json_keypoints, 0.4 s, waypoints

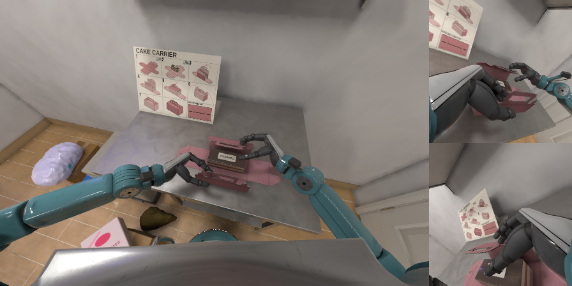R 441 -115 125, 27 94 -21, 96 -27 0, 49, tips 6 -11 122, 21 54 125, 4 51 125. L 334 13 115, -28 -90 -34, -96 26 10, 26, tips 15 -9 125, 21 -50 126, 4 -50 125. Base. Head -2 54. Camera 144 -2 543, 58 -2 -81, -3 -100 0
{"right": {"points": [409.2, -227.9, 150.9, 408.1, -105.8, 125.3, 474.2, -124.5, 125.4], "thumb": [5.7, -10.8, 122.2], "index": [20.8, 54.4, 125.0], "middle": [4.3, 51.3, 124.6]}, "left": {"points": [368.2, 120.8, 156.2, 312.2, 19.2, 117.8, 356.6, 7.0, 113.1], "thumb": [15.3, -8.7, 124.6], "index": [21.1, -49.9, 125.5], "middle": [4.3, -50.1, 125.4]}, "base": [0.0, 0.0, 0.000], "head": [-0.030, 0.949]}

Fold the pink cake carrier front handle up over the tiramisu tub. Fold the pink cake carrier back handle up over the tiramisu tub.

{"right": {"points": [409.1, -227.9, 150.7, 405.5, -105.1, 125.0, 476.6, -125.2, 125.1], "thumb": [5.9, -10.9, 122.2], "index": [20.8, 54.5, 125.1], "middle": [2.3, 60.6, 125.6]}, "left": {"points": [368.3, 120.8, 156.1, 320.8, 16.9, 116.9, 348.1, 9.4, 114.0], "thumb": [15.4, -27.2, 124.6], "index": [20.7, -49.7, 125.6], "middle": [4.3, -50.0, 125.4]}, "base": [-0.1, -0.2, 0.000]}
